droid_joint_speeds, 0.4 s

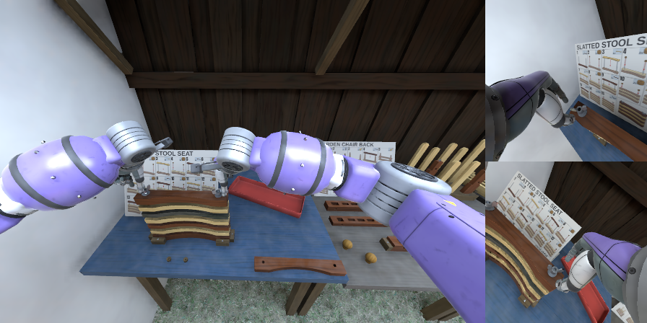R joints 87 17 -79 101 44 -80 66, 484 80 1109, 6 6 -100, 95 30 7, 29, tips 15 16 124, 15 77 125, 6 43 73, -10 41 65. L joints 73 56 -59 111 37 -115 98, 464 345 1113, 4 8 -100, -45 -89 -9, 17, tips 15 -25 124, 15 -69 125, 6 -44 75, -10 -40 66. Torso joints 533. Base. Head 2 33. Camera 100 3 1449, 84 3 -55, 4 -100 0

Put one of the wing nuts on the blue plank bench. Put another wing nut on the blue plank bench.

[0.03, 0.02, -0.01, -0.01, 0.05, 0.09, -0.23, 0.70, 0.000, 0.000, 0.000, 0.000, 0.000, 0.000, 0.000, 0.000, 0.000, 0.000, 0.000, 0.000, -0.01, -0.01, 0.01, -0.01, 0.00, -0.01, 0.01, 0.82, 0.000, 0.000, 0.000, 0.000, 0.000, 0.000, 0.000, 0.000, 0.000, 0.000, 0.000, 0.000, 0.000, 0.000, 0.000, 0.000, 0.00, 0.00]
